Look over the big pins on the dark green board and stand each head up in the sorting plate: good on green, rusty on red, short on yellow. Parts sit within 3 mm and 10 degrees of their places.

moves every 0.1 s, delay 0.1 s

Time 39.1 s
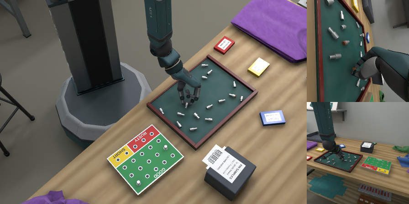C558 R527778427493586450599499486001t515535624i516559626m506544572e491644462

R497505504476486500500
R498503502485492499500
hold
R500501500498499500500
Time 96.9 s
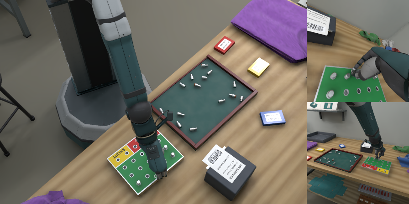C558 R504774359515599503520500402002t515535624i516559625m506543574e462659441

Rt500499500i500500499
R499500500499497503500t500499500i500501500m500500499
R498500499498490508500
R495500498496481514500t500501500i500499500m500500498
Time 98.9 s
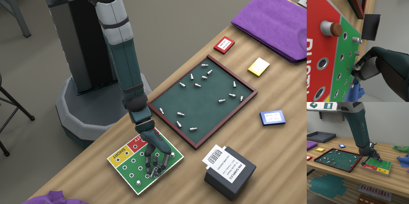C558 R496775358474563426594500467002t515535624i516559625m506544572e464661442

R500503500495499498500t500501500i500499500
R500504501494499499500t500498500i500502500
hold
hold
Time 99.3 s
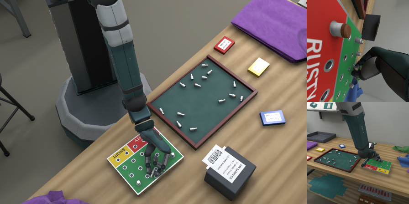C558 R496775358476558422595497468003t514534624i516559625m506544572e464664442

Rt501499500
hold
Rt501504500i500497500m500500502
hold
Ri500496500
Rt501502499i500498499
Rt502506498i501494498m500500498
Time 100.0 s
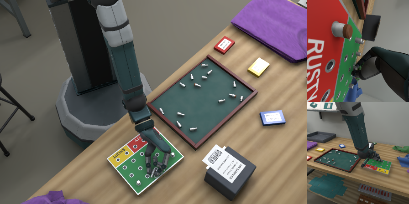C558 R496775358476558422595497468002t514535625i516559626m507544574e464664442

Rt502510497i502491497m500500497
Ri502490497m500500497
Rm500500497
R499502500500500500500m500500497
Rm500500497
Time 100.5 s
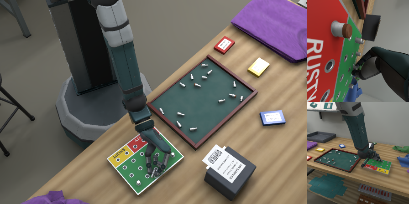C558 R496775358476558422595497468000t514536624i516559625m507544570e464664442

Rm500500497
Rt501504499i501495499m500500499
Rt500499500i500499500m500500502
Rt500498500i500502500m500500502
Rt500497500i500503500
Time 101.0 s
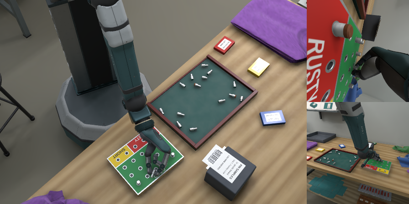C558 R496775358476558422595496468001t514536624i516559626m507544568e464664442

hold
hold
Ri500503500
hold
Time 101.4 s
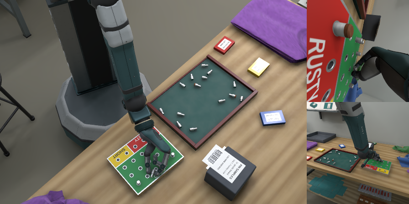C558 R496775358476558422595496468004t514533624i516560625m507544570e464664442

R500501500i500503500
R500499500t501500500i500503501
R501498501502501499500
R502498503505502498500
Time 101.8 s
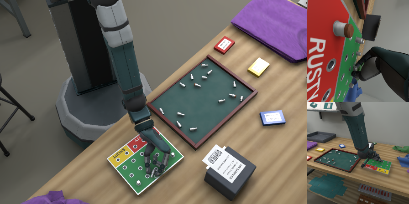C558 R496775358476558422595497468005t514533624i516562625m507544570e464664442

R502499504506502498500t500499500i499499500m500500502
R501501503
Ri500499500
R500502500m500500502
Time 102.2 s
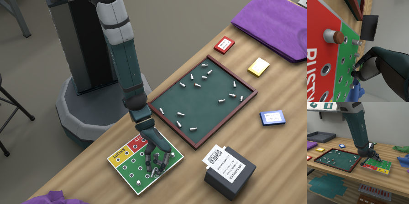C558 R497775359476563426594496466006t514533624i515563626m507544571e464662442

hold
Rt502499501
hold
Rt502504501i501494500m499500502
Rt501505500
Rt501506500i500493500
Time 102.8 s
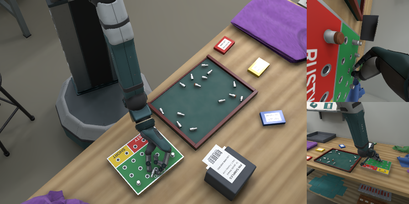C558 R497775359476563426594496466004t514533625i516561626m506544574e464662442

Rt501507499i501492499
Rt502505499i501494498m500500499
Rt502508497i502490496m500500497
Rt502512496i502487495
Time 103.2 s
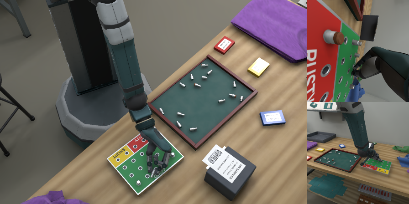C558 R497775359476563426594496466001t514536625i516559626m506544574e464662442

Rm500500497
Rm500500497
Rm500500497
hold
Rm500500497
hold
R499500500
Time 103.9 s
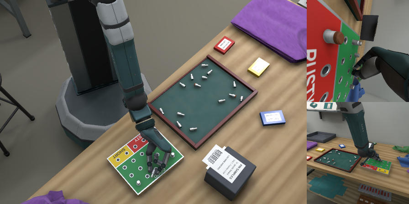C558 R497775359476563426594496466000t514536625i516558626m506544568e464662442

R499496500m500500497
R500491500501501499500
R501487500502502496500t502509497i502491497m500500497
R501486500506507490500t501506498i501494498
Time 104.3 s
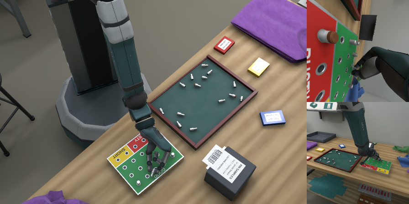C558 R497774359476564427594496466000t514536625i516558626m506545565e464660442

R502487499511513482500m501500500
R502489498515518475500m500500502
R501491499517521471500
R500492499517523469500t501507498i501493498
